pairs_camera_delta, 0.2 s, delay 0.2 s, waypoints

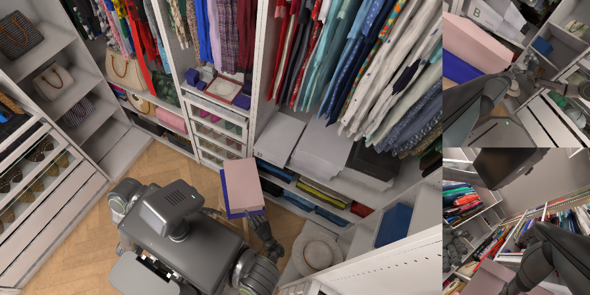R 144 375 1434, -55 -66 51, -16 -51 -84, 83, tips 18 -13 147, 18 124 148, 7 52 90, -12 48 80, -25 46 73. L -106 441 1454, 41 90 -15, -89 36 -28, 36, tips 66 -123 88, 32 -171 115, 5 -183 121, -21 -172 116, -47 -143 105. Camera 2107, -5 -51 -86

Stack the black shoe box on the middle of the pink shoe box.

R: position x=-1 y=-3 z=-5 grip=+1 thumb thumb_x=+0 thumb_y=+0 thumb_z=+0 index index_x=+0 index_y=+0 index_z=+1 middle middle_x=+0 middle_y=+0 middle_z=-2 ring ring_x=+0 ring_y=+0 ring_z=-2 little little_x=+0 little_y=+0 little_z=-2 | L: position x=+0 y=-3 z=-4 grip=+1 thumb thumb_x=+0 thumb_y=+0 thumb_z=+0 index index_x=+0 index_y=-1 index_z=-1 middle middle_x=+0 middle_y=-1 middle_z=-1 ring ring_x=+0 ring_y=+0 ring_z=+0 little little_x=+0 little_y=-3 little_z=-4
